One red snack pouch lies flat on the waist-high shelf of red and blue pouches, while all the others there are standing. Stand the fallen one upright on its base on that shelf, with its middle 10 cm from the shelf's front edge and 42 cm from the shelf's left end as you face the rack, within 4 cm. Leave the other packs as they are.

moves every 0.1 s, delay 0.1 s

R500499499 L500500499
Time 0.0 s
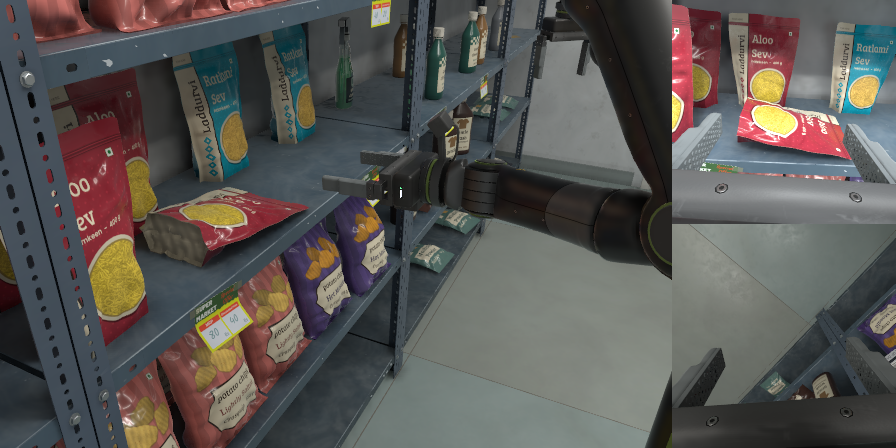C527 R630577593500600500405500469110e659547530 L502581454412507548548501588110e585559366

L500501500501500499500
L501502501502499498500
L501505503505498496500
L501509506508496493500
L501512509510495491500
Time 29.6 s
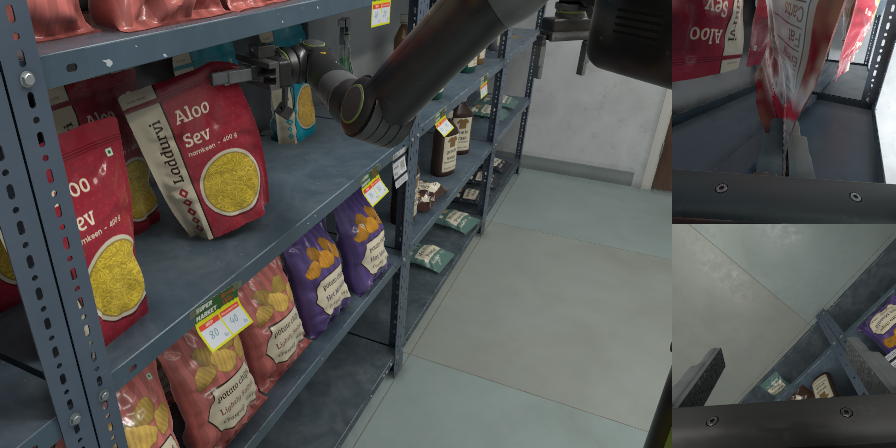C527 R629577593500600500405500469110e659547530 L446556493424500435565499424002e516560460

L499489492
L497492489
L496495487
L496498487
L497501489
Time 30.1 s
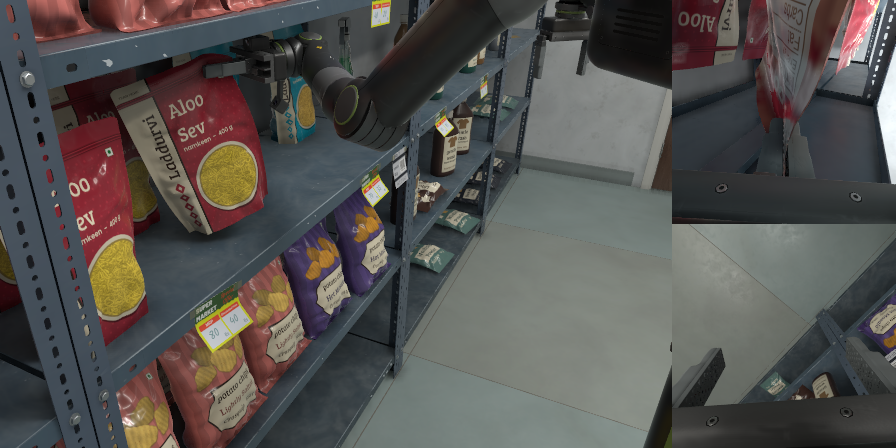C527 R629577593500600500405500469110e659547530 L444552489424500435565500424002e513560455

L499505491
L502508496
L504509501
L507507504
L510504507
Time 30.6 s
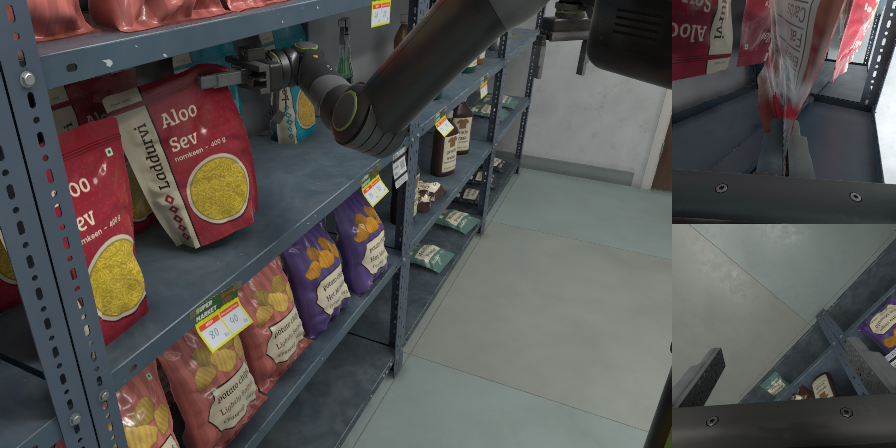C527 R629577592500600500405500469110e659547530 L443556485424500435565500424002e513561453

L511503507
L511504507
L511504507
L510504507
L510504507
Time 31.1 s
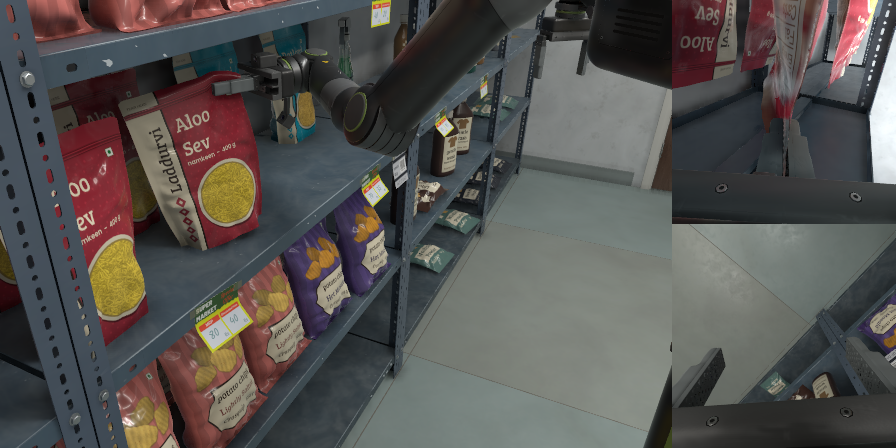C527 R630577593500600500405500469110e659547530 L447559490424500435565500424002e517562457

L510504506
L508503505
L507503504
L505502502
L503500500
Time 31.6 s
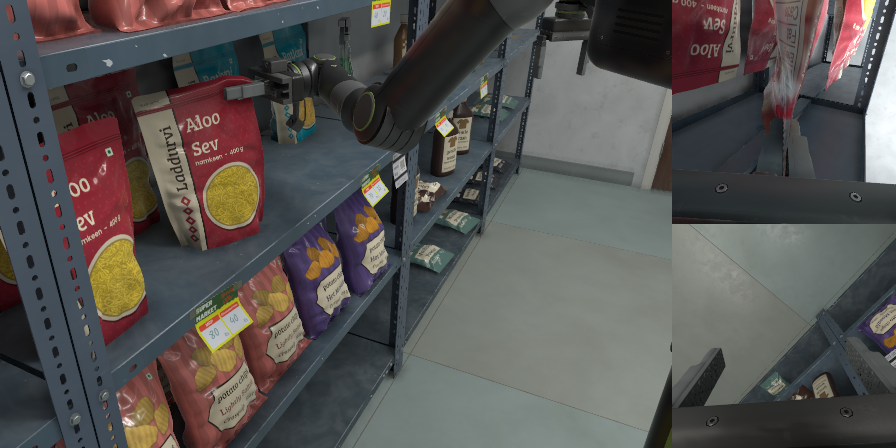C527 R630577593500600500405500469110e659547530 L451563494424500435565500424002e521563460

L502499499
L502499499
hold
hold
hold
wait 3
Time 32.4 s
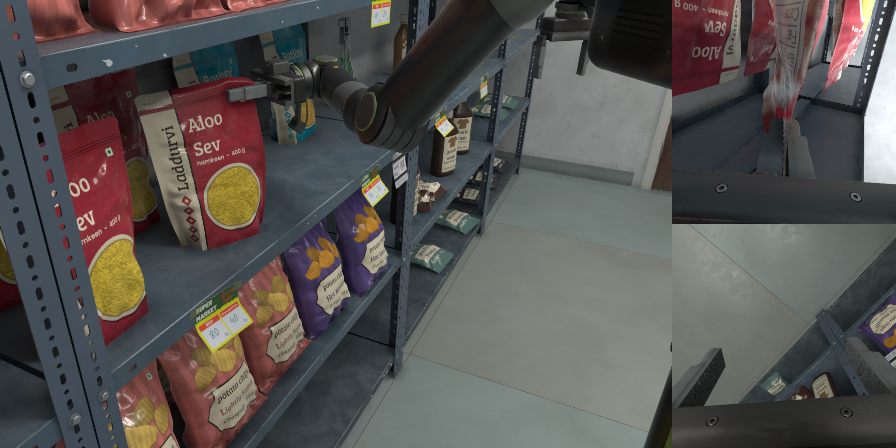C527 R630577593500600500405500469110e659547530 L452563494424500435565500424002e521563461

hold
hold
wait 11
L501498499500500500522
hold
hold
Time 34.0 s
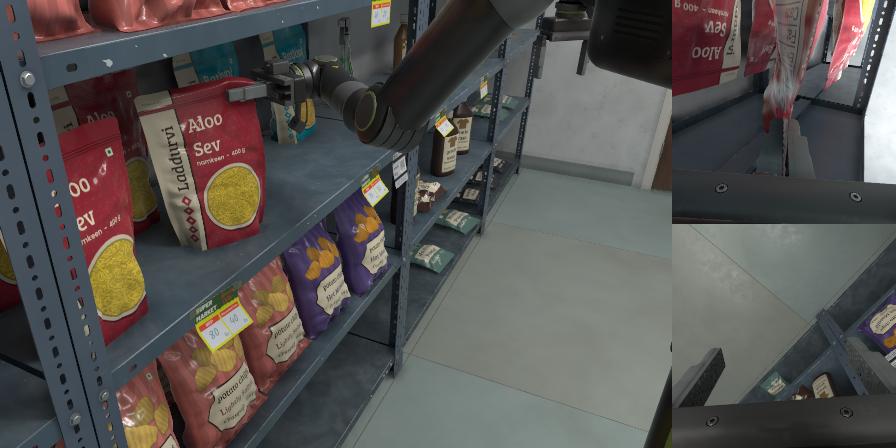C527 R630577593500600500405500469110e659547530 L452563494424500435565500424002e521563461

hold
L502499499
hold
L502500499500500500540
L501500499500500500540
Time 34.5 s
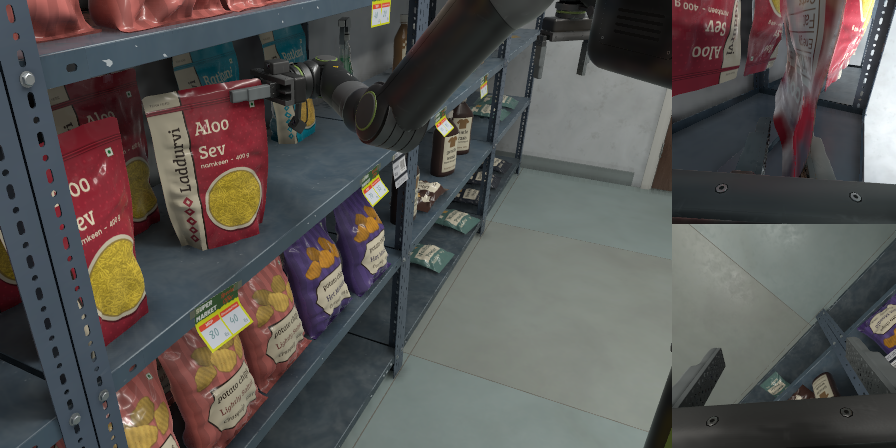C527 R630577593500600500405500469110e659547530 L452563494424500435565500424030e521563461

L501501498500500500540
L501501498500500500540
L501501499500500500540
L502500499500500500540
L502500499500500500540
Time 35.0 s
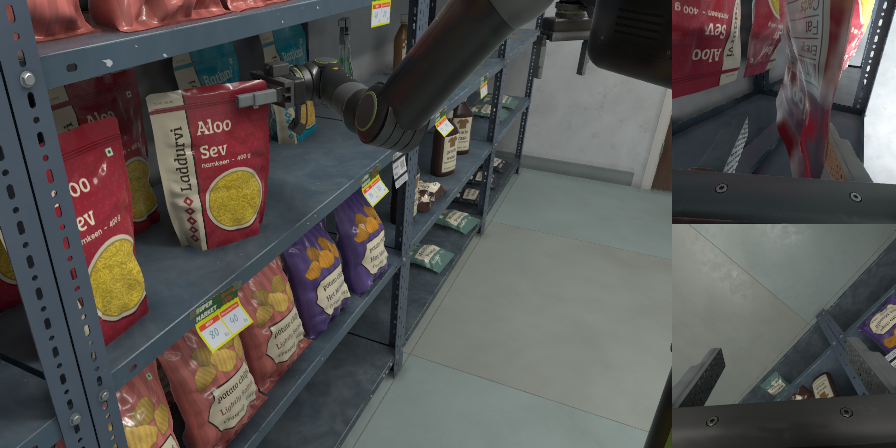C527 R630577592500600500405500469110e659547530 L452564494424500435565500424064e521563461

L501500499500500500537
L501499499
hold
hold
hold
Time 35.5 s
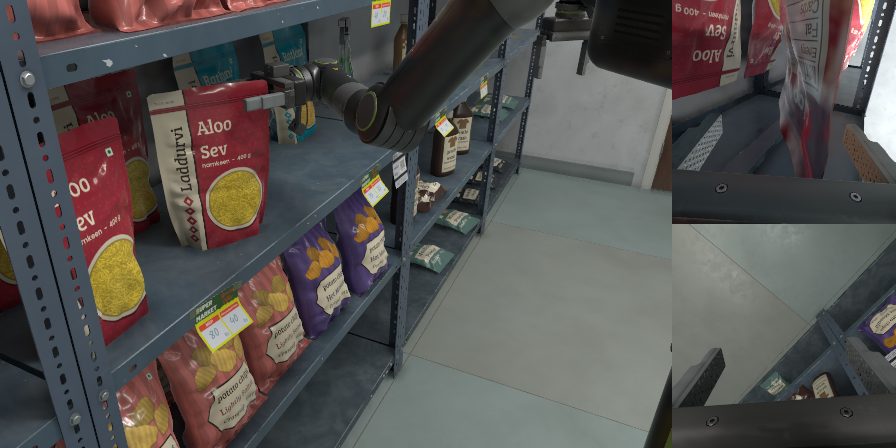C527 R630577593500600500405500469110e659547530 L452565494424500435565500424110e521563461

hold
hold
hold
L501499498
hold
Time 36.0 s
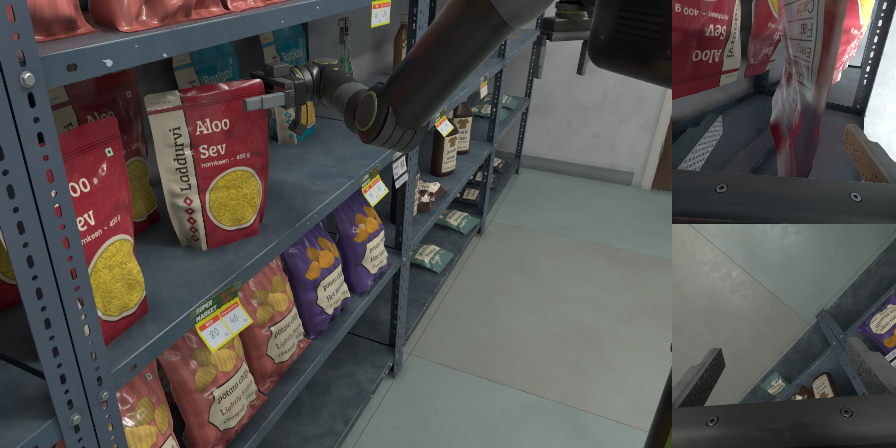C527 R630577593500600500405500469110e659547530 L452565494424500435565499424110e521563461

hold
L501499499
hold
hold
hold
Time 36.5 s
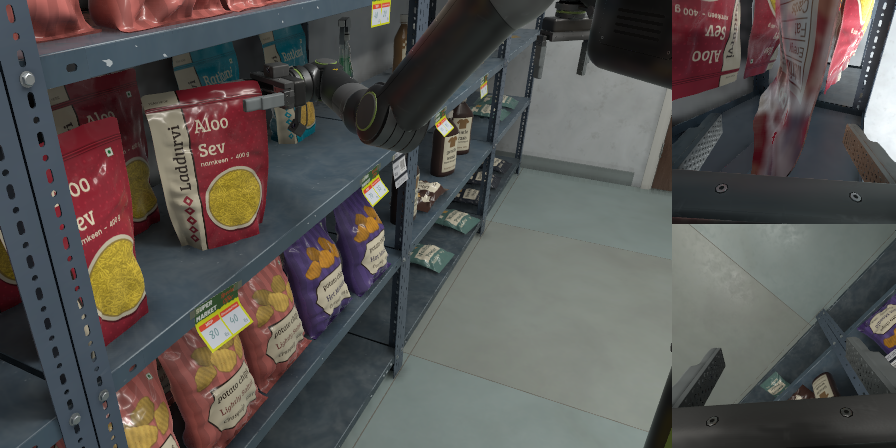C527 R630577593500600500405500469110e659547530 L452565494424500435565499424110e521563461

hold
hold
hold
hold
hold
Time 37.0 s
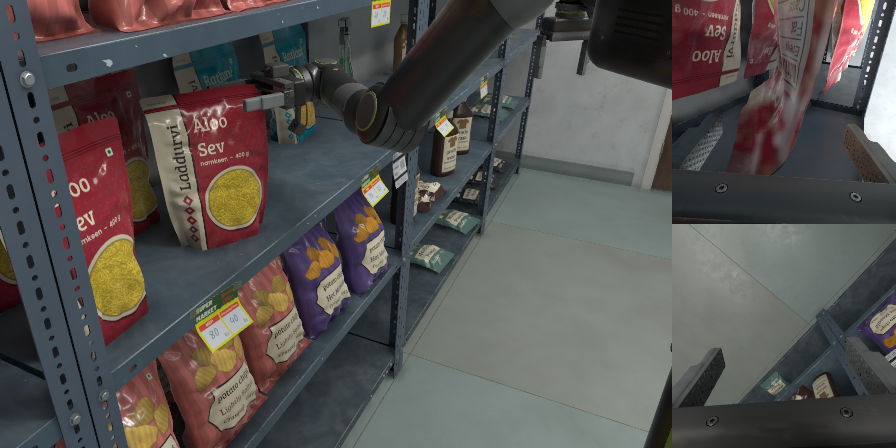C527 R630577593500600500405500469110e659547530 L452565494424500435565500424110e521563461

hold
hold
hold
hold
hold
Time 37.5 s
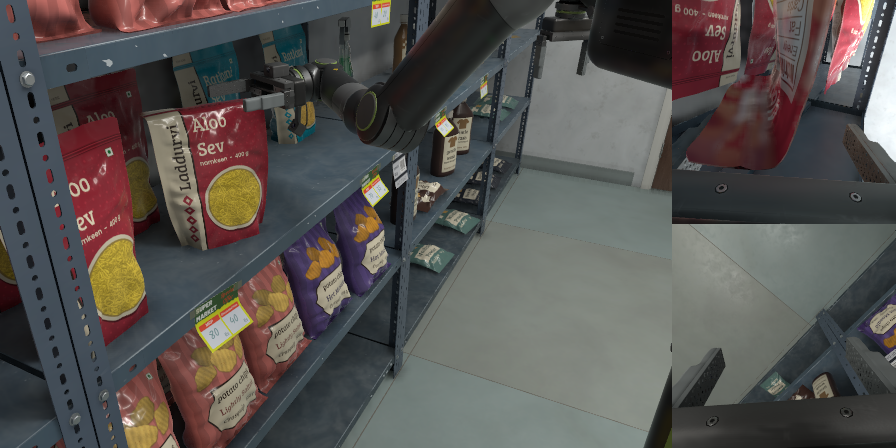C527 R630577593500600500405500469110e659547530 L452565494424500435565499424110e521563461

hold
hold
hold
hold
hold
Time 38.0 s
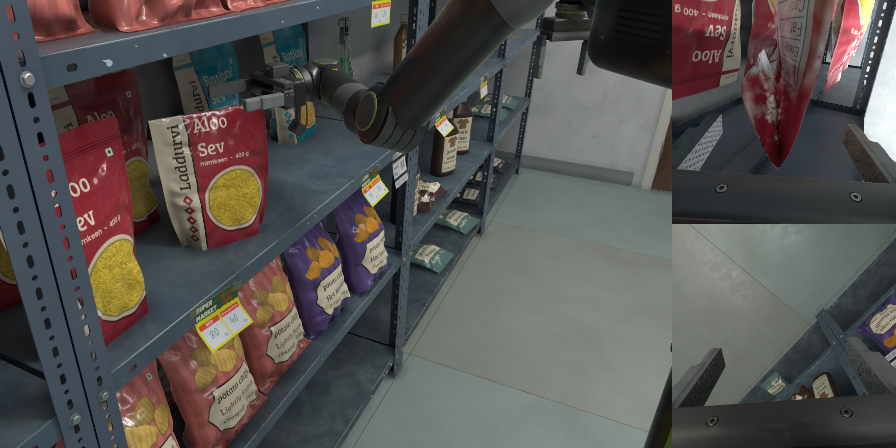C527 R630577593500600500405500469110e659547530 L452565494424500435565499424110e521563461

hold
hold
hold
hold
hold
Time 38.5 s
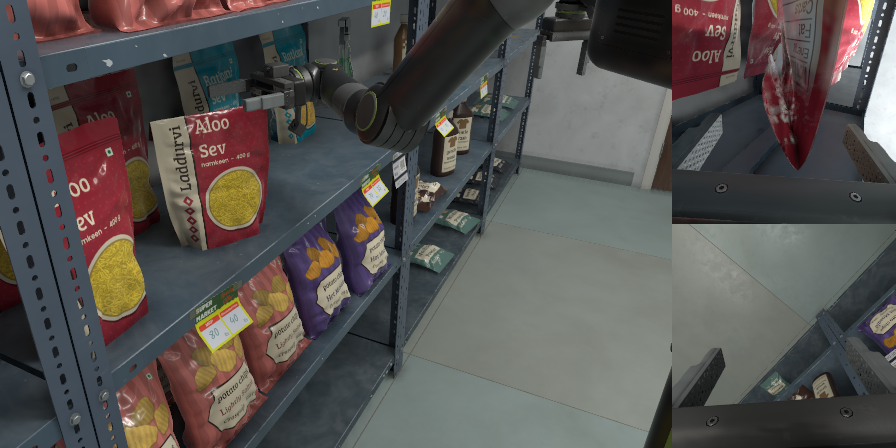C527 R630577593500600500405500469110e659547530 L452565494424500435565499424110e521563461

hold
hold
hold
hold
hold
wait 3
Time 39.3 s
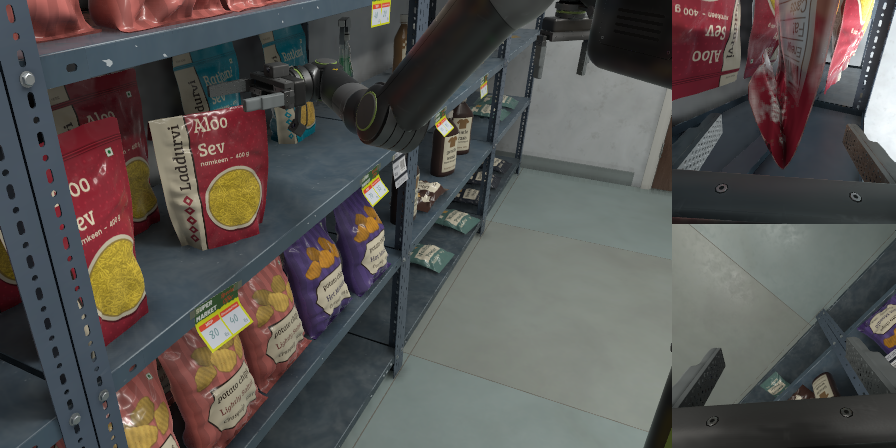C527 R630577593500600500405500469110e659547530 L452565494424500435565499424110e521563461

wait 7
L503499500
L506499502500501500500
L510500506
L514501509501502500500
L519500513501504501500
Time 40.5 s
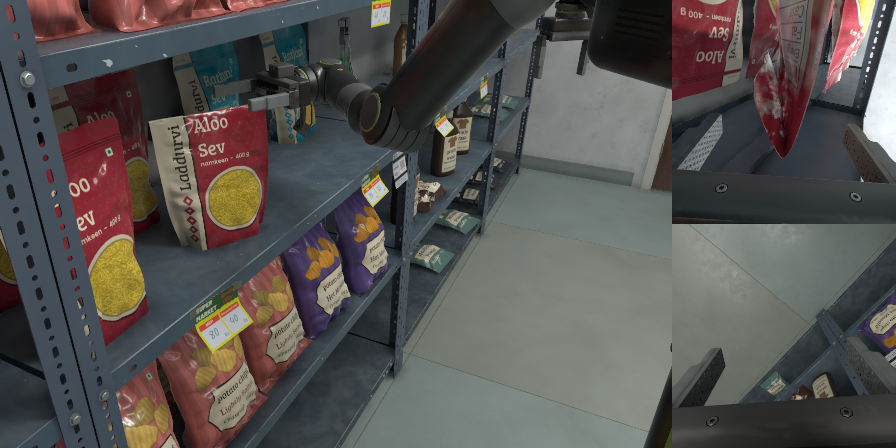C527 R630577592500600500405500469110e659547530 L455565496423500436564499423110e523563462

L524500515500506500500
L531499515500508500500
L536498514501510499500
L538498509501512499500
L540498503501513498500
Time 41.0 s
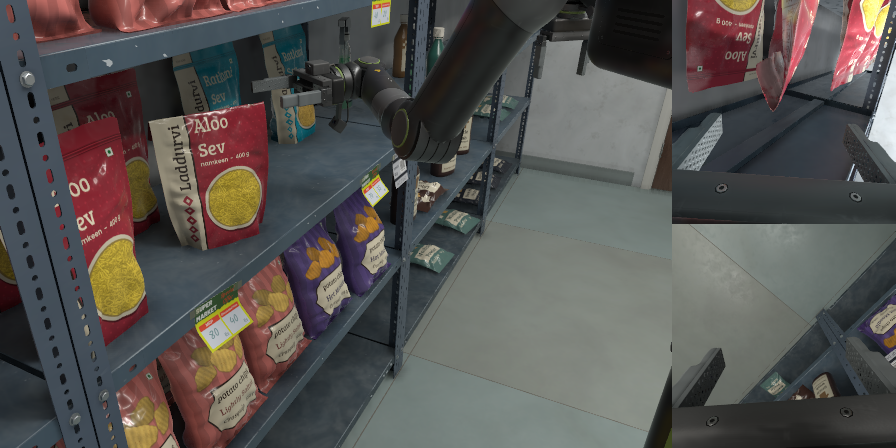C527 R630577593500600500405500469110e659547530 L470565505414502449551500414110e535568463

L540498497501513497500
L538498492501513497500
L535499489501513496500
L531499487501512496500
L524499488501510497500
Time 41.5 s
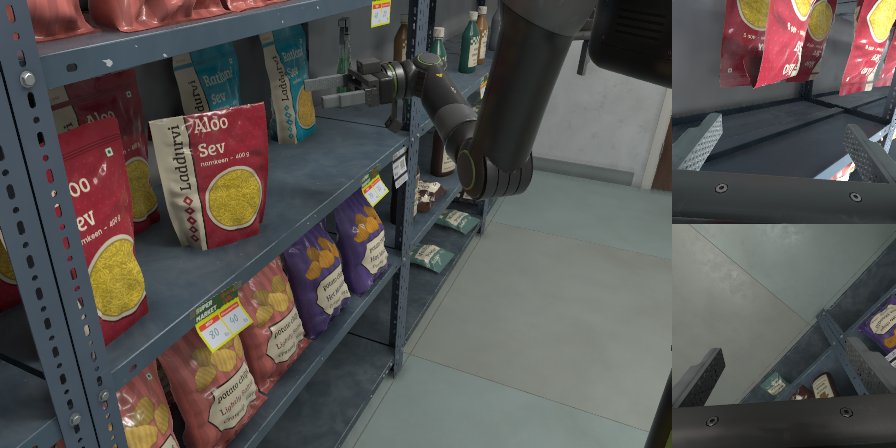C527 R630577592500600500405500469110e659547530 L489565503405508470531500405110e559578450

L517500490501507497500
L511500493501505498500
L506500496500503499500
L503500498
L501499498
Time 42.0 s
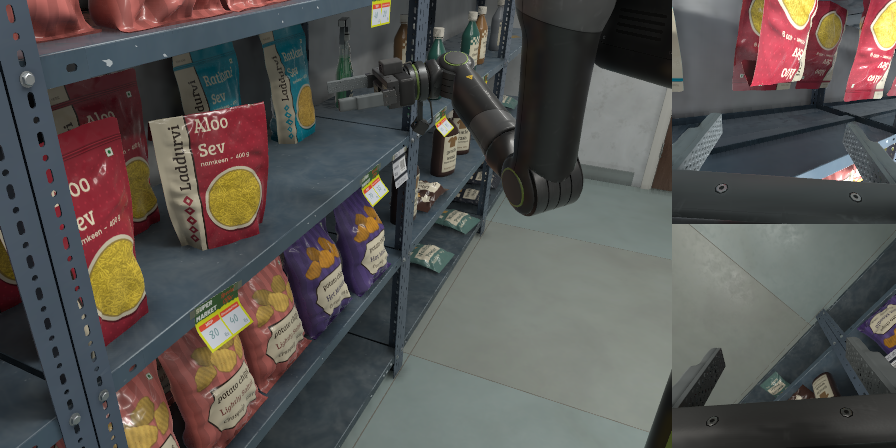C527 R630577593500600500405500469110e659547530 L498565499402513482518500402110e574579442

hold
hold
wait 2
L499500499
hold
L499500499
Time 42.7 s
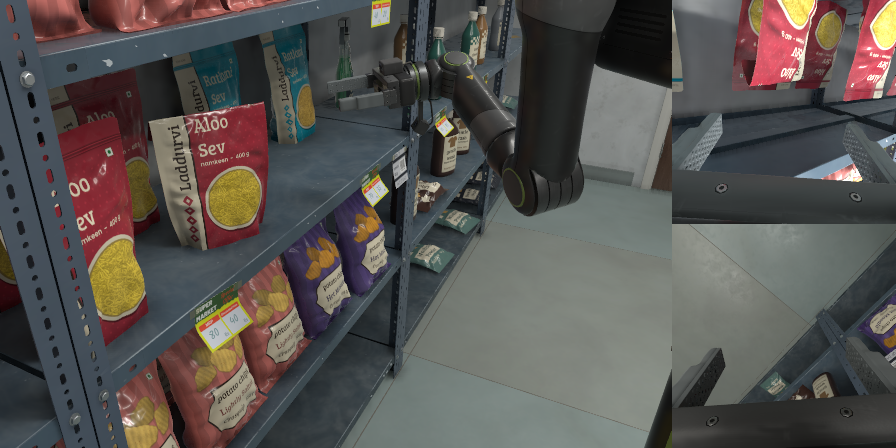C527 R630577593500600500405500469110e659547530 L498565499403513482518500402110e574579442

hold
hold
hold
hold
hold
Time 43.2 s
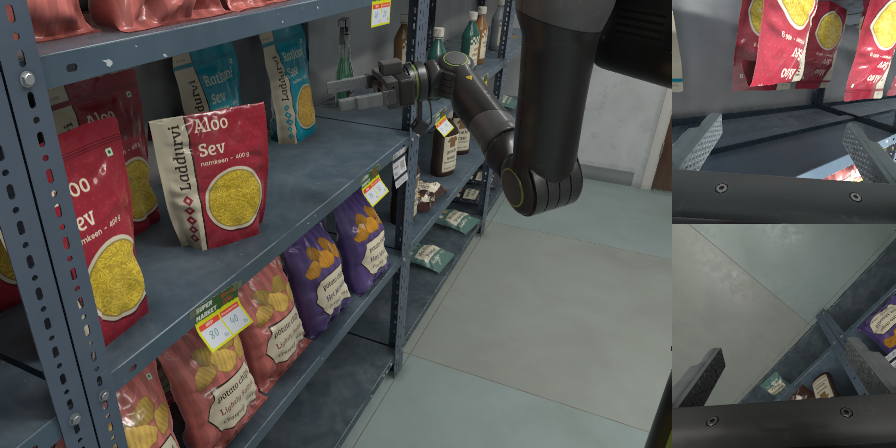C527 R630577593500600500405500469110e659547530 L498565499403513482518500402110e574579442

hold
hold
hold
hold
hold
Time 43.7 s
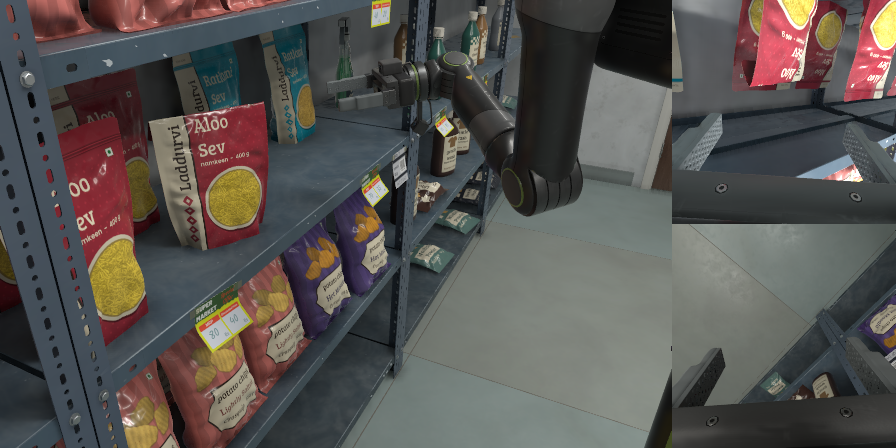C527 R630577593500600500405500469110e659547530 L498565499403513482518500402110e574579442

done
